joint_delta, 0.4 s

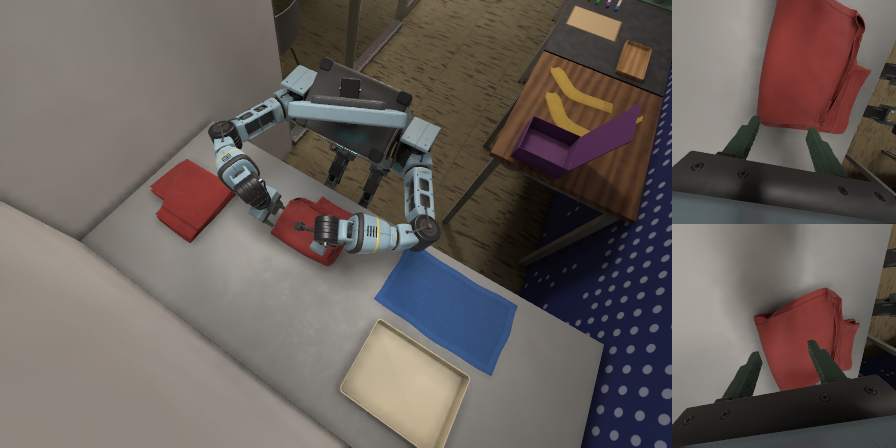R joints 126 23 -74 86 -76 102 -23, 524 -70 919, -18 17 -97, -98 -1 18, 64. L joints 128 31 -75 90 105 -104 -27, 525 134 927, -16 -13 -98, -99 0 17, 64. Torso joints 283. Base. Camera 860 335 1907, -38 -19 -90, -51 86 4

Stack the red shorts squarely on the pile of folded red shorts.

R500502501505501500503500 L501501501506502500504500 B542498497
